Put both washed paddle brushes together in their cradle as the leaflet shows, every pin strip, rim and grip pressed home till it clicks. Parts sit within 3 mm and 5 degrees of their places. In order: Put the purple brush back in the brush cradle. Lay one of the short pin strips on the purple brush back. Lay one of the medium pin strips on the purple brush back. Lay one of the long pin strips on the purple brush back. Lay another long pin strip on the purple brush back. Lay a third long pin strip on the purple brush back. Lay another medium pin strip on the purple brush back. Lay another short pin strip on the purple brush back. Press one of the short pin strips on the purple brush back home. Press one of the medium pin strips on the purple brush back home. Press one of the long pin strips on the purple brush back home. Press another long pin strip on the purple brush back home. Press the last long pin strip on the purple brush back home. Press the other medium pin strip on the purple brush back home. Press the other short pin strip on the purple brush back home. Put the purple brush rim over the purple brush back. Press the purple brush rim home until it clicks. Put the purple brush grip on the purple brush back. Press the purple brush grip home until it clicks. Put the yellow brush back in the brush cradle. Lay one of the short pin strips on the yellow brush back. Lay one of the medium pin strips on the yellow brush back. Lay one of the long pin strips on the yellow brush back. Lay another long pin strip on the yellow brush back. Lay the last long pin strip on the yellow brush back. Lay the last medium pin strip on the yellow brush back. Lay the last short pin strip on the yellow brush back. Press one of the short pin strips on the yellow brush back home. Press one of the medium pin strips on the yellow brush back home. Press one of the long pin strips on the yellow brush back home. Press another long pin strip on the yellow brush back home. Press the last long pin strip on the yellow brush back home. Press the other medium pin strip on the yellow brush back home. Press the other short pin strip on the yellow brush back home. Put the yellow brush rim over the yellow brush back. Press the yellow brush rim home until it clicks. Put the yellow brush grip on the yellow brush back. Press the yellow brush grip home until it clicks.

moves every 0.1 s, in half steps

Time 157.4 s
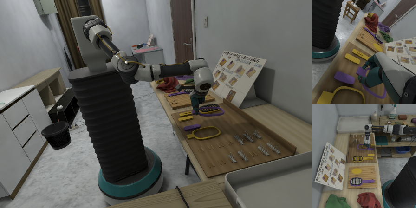C525 R537610444501600500495500600012t516528624i516566625m507545563r490543556l478542551e467546436

hold
hold
hold
Rt500515495i502484495
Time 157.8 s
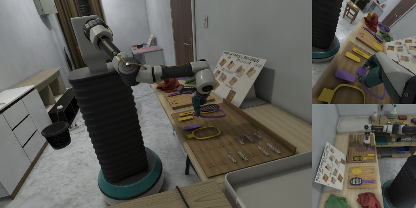C525 R538611442500600500494500600012t517529624i516566625m507545563r490543556l478542551e467546435

hold
hold
hold
hold
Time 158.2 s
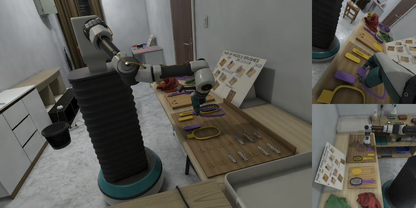C525 R537610443500600500494500600012t516529624i515566625m507545563r490543556l478542551e467546435

R497496505
R496490517
R496484529
R496484551500498500500
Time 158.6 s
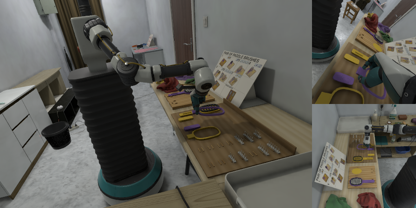C525 R537609445500600500494500600012t516529624i515566625m507545563r490543556l478542551e465546435

R495488573501498498500
R494492599500496497500
R494494616500496497500
R495496629501496498500
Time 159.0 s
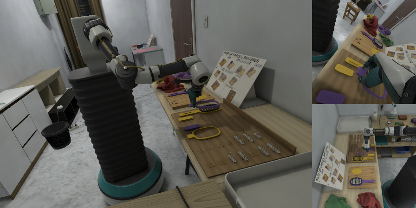C525 R537608464501600500492500600012t516529624i515566625m507545563r490543556l478542551e462551437

R495496636501496498500
R494496640502496497500
R493496637501496496500
R495496636500494497500
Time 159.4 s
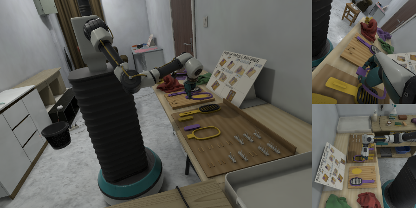C525 R536608488503600501489500599012t516529624i515566625m507545563r490543556l478542551e462564452

R493496637500494497500
R493496637
R493498637501496498500
R495498636500494497500
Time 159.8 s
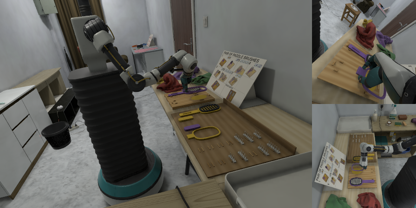C525 R534608520504600501486500599012t516529624i515566625m507545563r490543556l478542551e463574479

R493500627501494496500
R495504611
R495510587500498497500
R494518560
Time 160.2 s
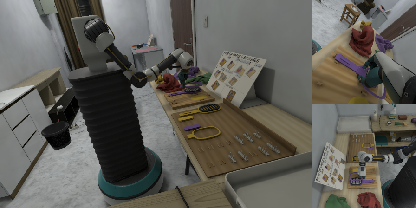C525 R534609543506600501483500598012t516529624i515566625m507545563r490543556l478542551e463574501

R495524538501498498500
R497520518
R498512506
R497506500
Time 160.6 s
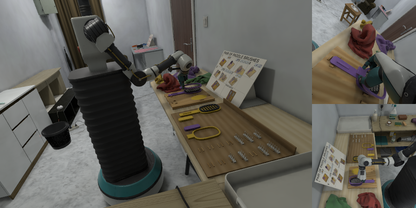C525 R533614548506600501482500598012t516529624i515566625m507545563r490543556l478542551e462574506

hold
hold
hold
R498504503500498500500
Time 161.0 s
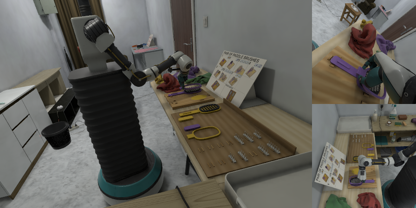C525 R533615547507600502482500598012t516529624i515566625m507545563r490543556l478542551e462574506

R497514505501494498500
R497518505
R496516502
R496510502498498499500t499515496i502483495
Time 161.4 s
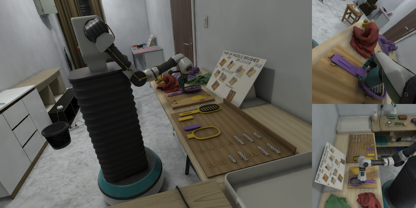C525 R533619548507600502479499598012t516529624i515566625m507545563r490543556l478542551e462574506

hold
R499498502
hold
hold
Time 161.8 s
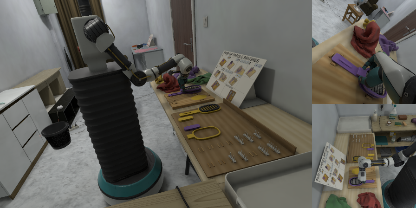C525 R533619548507600502478500598012t514528624i515565625m507545562r490543556l478542551e462574506

R497496500t502516495i503484495
hold
hold
hold
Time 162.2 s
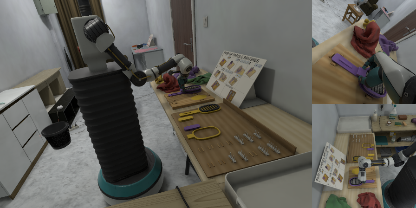C525 R533619548507600502478500598012t514528624i516566625m507545563r490543556l478542551e462574506

R496498502502506501500
R496498502503510502500
R497498500502508501500
hold
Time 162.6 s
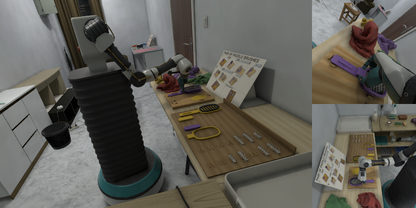C525 R533619548506600503483498599012t514528624i516566625m507545563r490543556l478542551e461575505

hold
hold
Rt503516496
hold
hold
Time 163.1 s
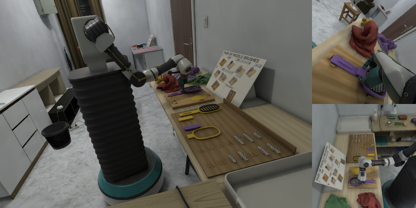C525 R533619548506600503483499599012t515528624i516566625m507545563r490543556l478542551e461575505

R496498502500502500500
hold
R499500502501502498500
R499502502
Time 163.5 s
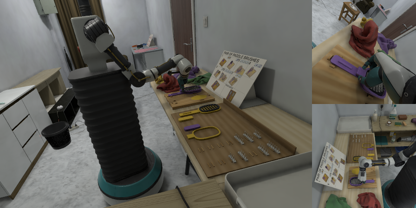C525 R533619548506600503484498599012t516528624i516566625m507545563r490543556l478542551e460575505

R497506500
R499504502
R500502500
R500500500
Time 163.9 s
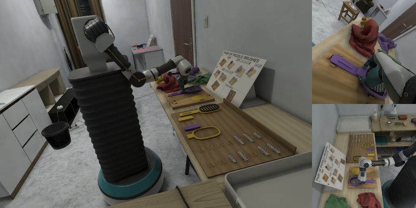C525 R533621548507600503484498599012t516528624i516566625m507545563r490543556l478542551e460575505

hold
R499498502
hold
hold
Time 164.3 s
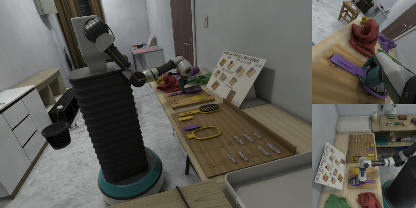C525 R533621548507600503484498599012t516528624i516566625m507545563r490543556l478542551e461575505

hold
R497490500
R497482500
R497478500
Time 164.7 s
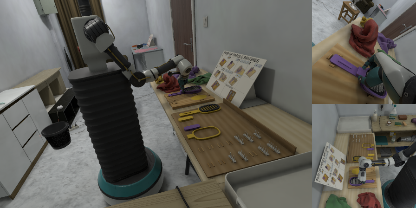C525 R533621548507600503485498599012t516528624i516566625m507545563r490543556l478542551e460575505

R497480500
R497486500
hold
hold
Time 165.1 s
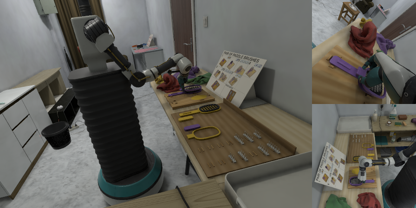C525 R533618548507600503485498599012t516528624i516566625m507545563r490543556l478542551e461575505

hold
hold
R499502502497496498500
R496506502497492498500
R496504502
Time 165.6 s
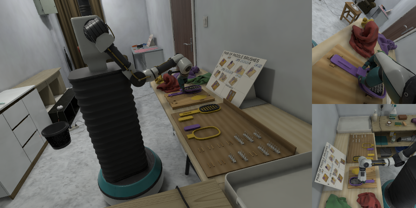C525 R533619548508600502482500598012t516528624i516566625m507545563r490543556l478542551e461574506

R497500500498498499500
hold
hold
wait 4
R499498502
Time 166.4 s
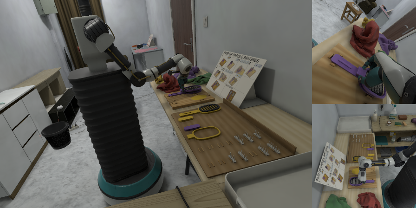C525 R533619548508600501481500598012t516528624i516566625m507545563r490543556l478542551e461574506

R499500502
R499502502
R497502500
R499502502
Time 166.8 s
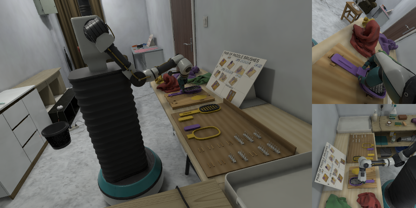C525 R533620548508600501481500598012t516528624i516566625m507545563r490543556l478542551e461574506

R499504502
R500502500
R499502502
hold
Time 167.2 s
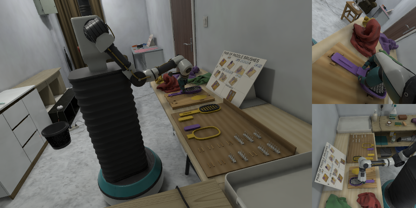C525 R533621548508600501481500598012t516528624i516566625m507545563r490543556l478542551e461574506

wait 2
Rt501508498i501492498
Rt499500500i500499500
Rt500498500i500502500
R498498499t500496500i500504500
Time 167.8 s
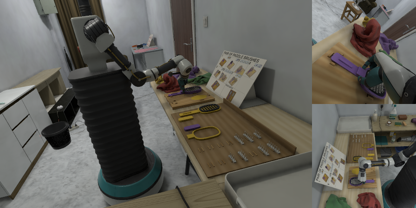C525 R533621548508600501481500598015t516526624i516567625m507545563r490543556l478542551e461574506

Rt500494500i500506500m500499503r500499502l500499501
R497498500t499494500i499506500m500499507r500497503l500499504
Rt499496500i499503500m500498507r500498506l500499503
Rt499499500m500499507r500499504l501499506
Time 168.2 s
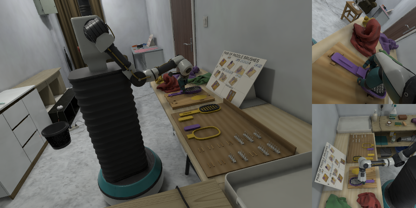C525 R534621548508600501481500598023t516520624i515573625m507543569r490540559l478540554e461574506

Rm500500505r500500503l501499504
Rr500500502l501499504
Rr500500502l500500502
Rm499500501r500500502
Rr500500502l500500501
R499496502t500494500i500506500r500500502
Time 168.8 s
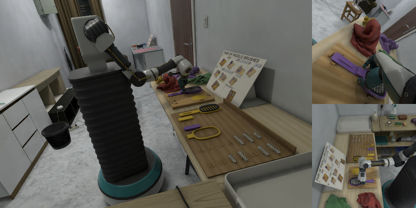C525 R533621548508600501481500598023t515520624i515573625m506543574r490540564l479539559e461574506

R499490502t500486500i500514500
R499482502
R502474501t500492500
R506472502499500502500i500502500
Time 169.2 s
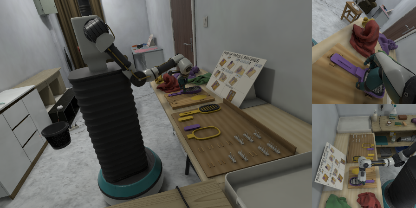C525 R534619548508600501481500598042t515507624i515587625m506543574r490540566l479539560e461574506

R521472505499500504500
R534478507
R543484508499500504500
R543492508498500506500
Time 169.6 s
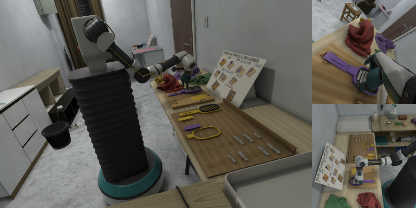C525 R539615549506600501481500598043t515507624i515587625m506543574r490540566l479539560e469569508

R545496510498500506500
R545500510499500504500
R540506509500502503500
R530512506500502503500
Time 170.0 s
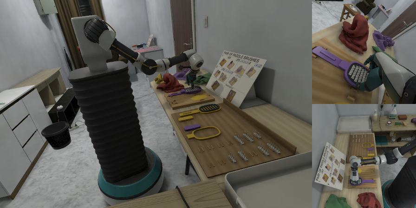C525 R550616551501600500481500598043t515507624i515587625m506543574r490540566l479539560e480559511

R515512503
R503508502
R497510500
R496512502
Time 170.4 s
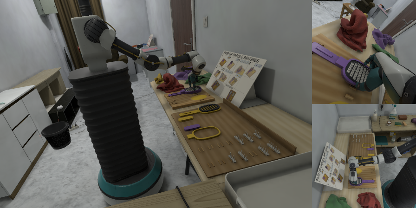C525 R552619552500600500482500598043t515507624i515587625m506543574r490540566l479539560e484555512

R496516502
R497520500
R497526500
R496530499
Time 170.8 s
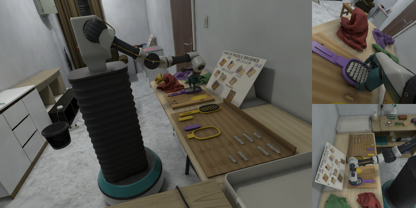C525 R552620552501600501482499598044t516506624i515586625m506543574r490540566l479539560e486552513

R496530499
Rt498502500
R494518498
R494506498t497498500i499506500
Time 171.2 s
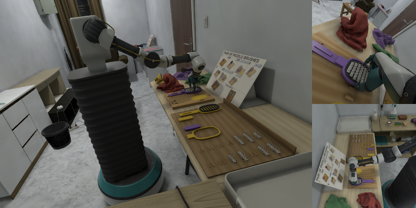C525 R552620552501600501482499598044t517505624i516586625m506543574r490540566l479539560e486552513

R496496499i499507500
R496486499t497497501i499507500
R496478499t498496501i500506500
R494476501t500498500i500501500
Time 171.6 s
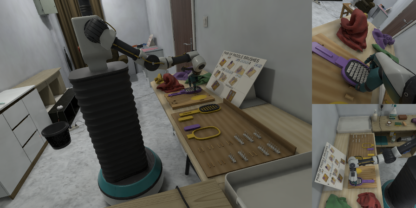C525 R552618552500600500482500598051t513502625i514594625m506543574r490540566l479539560e484555512

R494482501i501498500
Rt501501500
R499496502
Rt501500500
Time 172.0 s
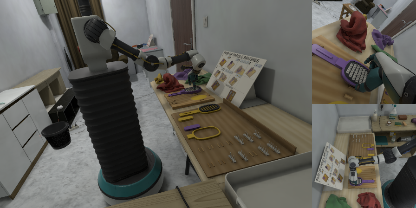C525 R552617552500600500482500598050t514502625i515592625m506543574r490540566l479539560e483555512

Rt501500500
R497488500
R497476500
R494464491
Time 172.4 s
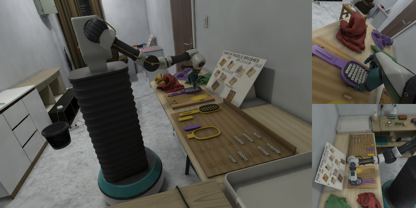C525 R552615552500600500482500598050t515502625i515592625m506543574r490540566l479539560e483556512

R491458474
R485462445t500511500i500488500
R476476412
R471490389t500510500i500489500
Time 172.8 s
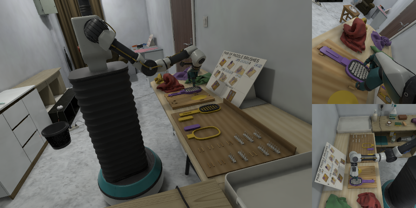C525 R550608544500600500482500598042t515507625i515585626m506543574r490540566l479539560e479562503

R469496375t500509500
R470496373t500502500i500495500
R470496373t500502500
R467498374t500499500i500499500
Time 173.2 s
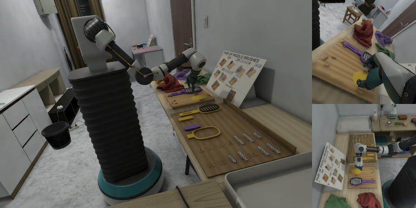C525 R544608515501600500482500598029t515516625i515576626m506543574r490540566l479539560e474567481

R467498374t500508499i500492499m500500499r500500499l500500499
R467496374t500503500i500499500m501500500r499500500l501500500
R470496373t500509499i500491499m500500499r500500499l500500499
R470498373t500499500i500503500m500500501r500500501l500500501
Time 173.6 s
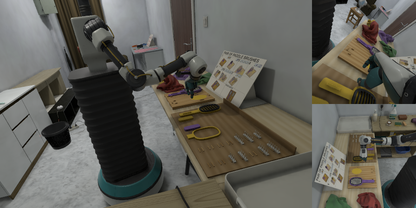C525 R538608492500600500482500598023t515520624i515573625m506543573r490540565l479539559e467563455

R470498373t500498500
R469498375
R469496375
R467500376l500500499
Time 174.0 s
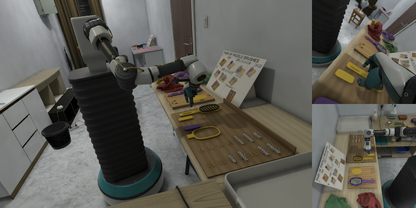C525 R532608462500600500482500598025t515519624i516575625m506543574r490540566l479539560e461550434

R469508380
R473520395
R479532419
R485542448
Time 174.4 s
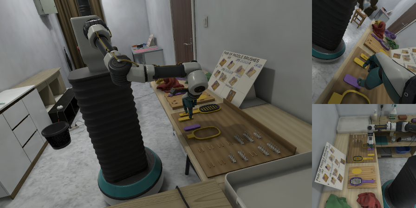C525 R527612440500600501482499598025t515519624i515575625m506543574r490540566l478539559e459542428

R493542475497498500500
R496534495
R497520500
R496510502
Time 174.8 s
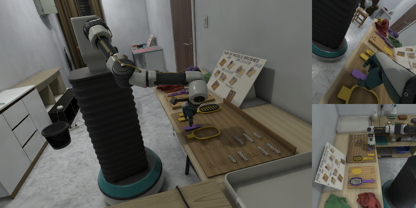C525 R526620436500600500481500598025t515519624i515575625m506543574r490540566l478539559e461547432

hold
hold
R499496502
hold
hold
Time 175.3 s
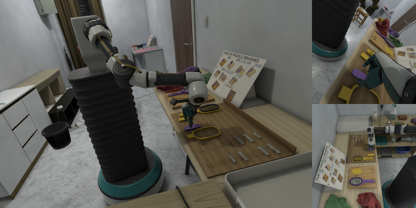C525 R526620436500600500481500598025t515519624i515575625m506543574r490540566l478539559e461547433

R496506502
R493514500
R493518500
R493518500
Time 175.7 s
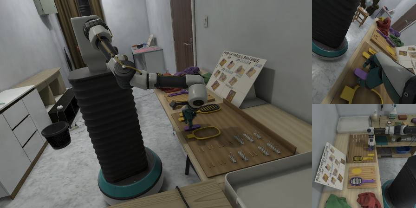C525 R525624436500600500481500598025t515519624i515575625m506543574r490540566l478539559e462549434

R494520501
R496518502500500500500
R499510502
R498504503
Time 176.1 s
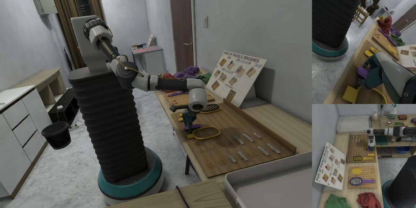C525 R525628436500600500481500598025t515519624i515575625m506543574r490540566l478539559e463551437

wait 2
Ri499500500
Rt500505500i500496500
hold
Ri500496500
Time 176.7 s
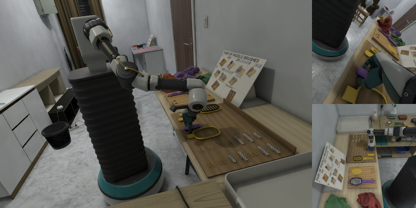C525 R525628436500600500481500598022t515521624i515573625m506543574r490540566l478539559e463551437

Rt500505500i500496500
Rt500505500i500496500
Rt500505500i500496500
Rt500505500i500496500
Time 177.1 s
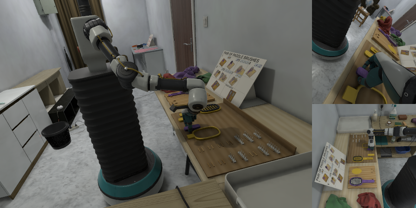C525 R525628436500600500481500598017t515524625i515569625m506543574r490540566l478539559e463551437

Rt500506500i500496500
Rt500506500i500495500
Rt500504499i500497499
R498500503t501510497i501492498m500500498r500500498l501500499
Rt501515495i502487496m500500497r500500497l501500497
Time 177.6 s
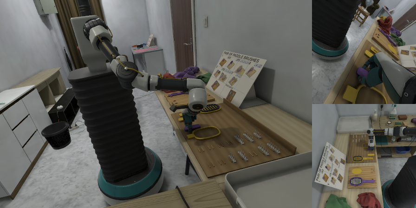C525 R525628436500600500481500598013t515527625i515567625m506543573r490540565l479539559e463551437

Rt501516495i502486496m500500497
Rt501515496m500500497r500500497l501500497
Rm500500497r500500497
Rm500500497r500500497l500500498
Rm500500497r500500497l500500498
